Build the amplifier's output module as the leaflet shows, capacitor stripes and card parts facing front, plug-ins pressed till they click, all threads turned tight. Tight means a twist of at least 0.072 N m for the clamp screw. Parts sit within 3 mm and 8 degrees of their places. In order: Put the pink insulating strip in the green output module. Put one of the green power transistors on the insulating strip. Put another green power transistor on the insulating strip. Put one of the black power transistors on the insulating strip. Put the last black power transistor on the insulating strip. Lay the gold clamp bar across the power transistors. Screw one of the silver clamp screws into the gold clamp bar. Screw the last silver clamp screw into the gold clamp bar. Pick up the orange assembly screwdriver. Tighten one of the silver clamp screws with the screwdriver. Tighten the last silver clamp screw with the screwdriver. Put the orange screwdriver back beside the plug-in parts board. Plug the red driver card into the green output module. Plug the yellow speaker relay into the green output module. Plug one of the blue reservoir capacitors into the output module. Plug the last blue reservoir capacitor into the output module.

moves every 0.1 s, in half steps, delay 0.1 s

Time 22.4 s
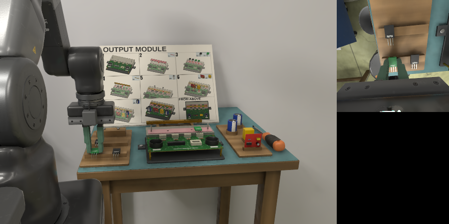C518 R453585426500600500600500510019e439438399

R563446526
R584464533
R597482541499498498500
R600494543
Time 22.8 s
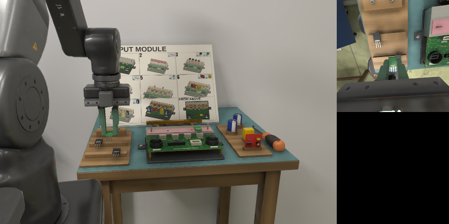C518 R468575432499600500600501510019e449436395

R602498543
R601500541
R599500542
R599500542
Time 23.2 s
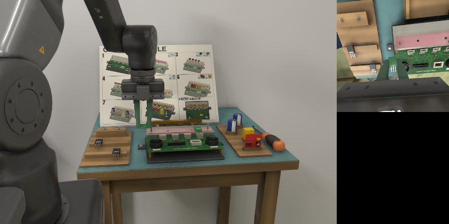C518 R489575442500600500599500511019e461441400

R597500541500498500500
R591504539
R574512531
R547520520
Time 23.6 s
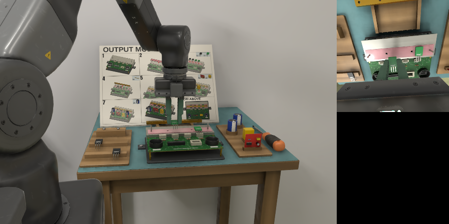C518 R512577452499600499599501511019e472448406

R521518508
R505508502
hold
hold
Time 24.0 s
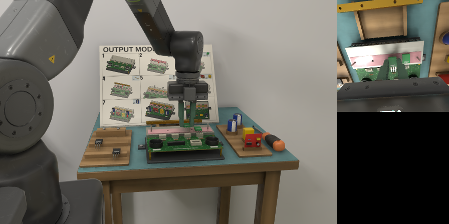C518 R514579453500600500599500511019e474450408

hold
hold
R496498497
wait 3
R499500498
R499504498
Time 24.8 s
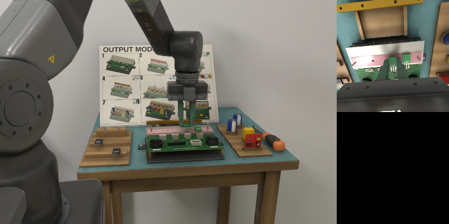C518 R514579453500600500599500511019e474450408

R499508498
R499508498
R499510498502500499500
R499512498
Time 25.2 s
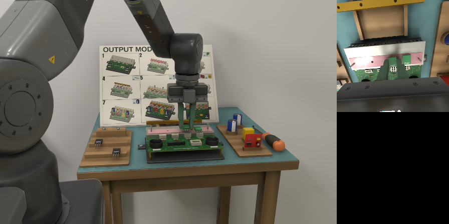C518 R514581453500600500599500511019e475452409

hold
hold
R497502499500500500510
R497502499500500500507
